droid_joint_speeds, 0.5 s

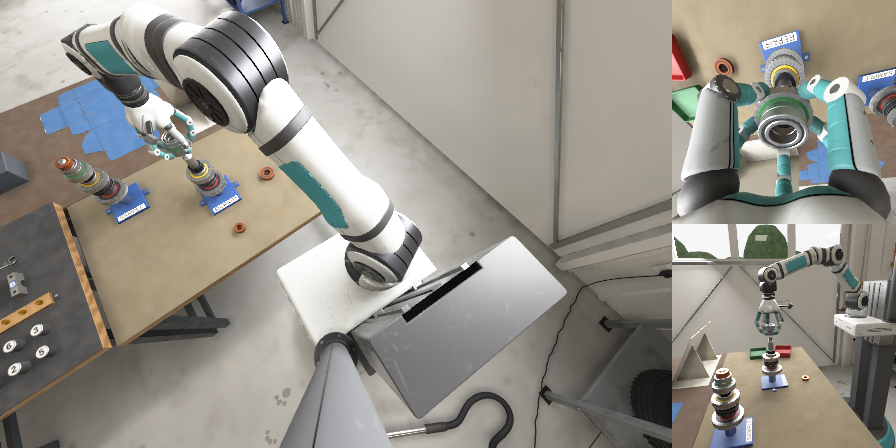R joints -26 38 72 0 70 0, 639 286 1089, 0 0 -100, 90 44 0, 63, tips 0 -40 147, 37 -12 147, 23 32 146, -23 32 146, -38 -12 146. Torso joints 723. Base. Camera -8 158 1644, 32 -21 -92, -53 -85 0

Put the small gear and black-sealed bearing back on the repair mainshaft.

[0.00, 0.01, 0.02, 0.00, -0.03, 0.00, 0.69, 0.000, 0.000, 0.000, 0.000, 0.000, 0.000, 0.000, 0.000, 0.000, 0.000, 0.000, 0.000, 0.000, 0.000, 0.000, 0.000, 0.000, 0.000, 0.000]
